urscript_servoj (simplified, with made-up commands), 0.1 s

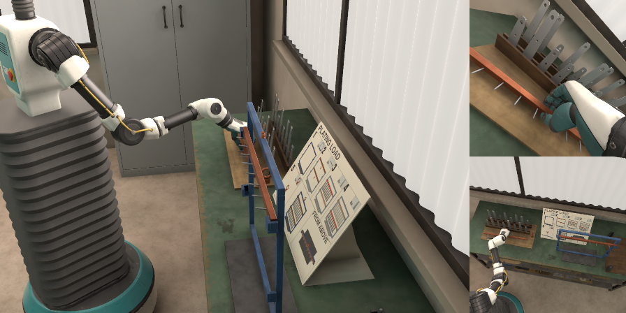R joints 23 15 73 -5 -57 27, 578 -399 805, 8 -5 -100, 89 -45 9, 6, tips 16 36 123, 23 58 126, 3 57 125, -12 55 122, -27 53 109. Torso joints 367. Base. Camera -478 -1633 1681, 55 67 -49, 76 -65 -3
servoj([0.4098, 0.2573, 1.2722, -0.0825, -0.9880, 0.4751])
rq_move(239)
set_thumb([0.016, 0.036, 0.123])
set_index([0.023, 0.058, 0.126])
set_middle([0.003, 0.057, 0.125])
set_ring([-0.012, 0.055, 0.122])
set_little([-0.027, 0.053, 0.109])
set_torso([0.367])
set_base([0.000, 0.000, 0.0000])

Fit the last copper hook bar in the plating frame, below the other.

servoj([0.3982, 0.2573, 1.3100, -0.0848, -1.0202, 0.4802])
rq_move(255)
set_thumb([0.019, 0.071, 0.104])
set_index([0.019, 0.033, 0.114])
set_middle([0.005, 0.045, 0.120])
set_ring([-0.011, 0.045, 0.118])
set_little([-0.027, 0.052, 0.109])
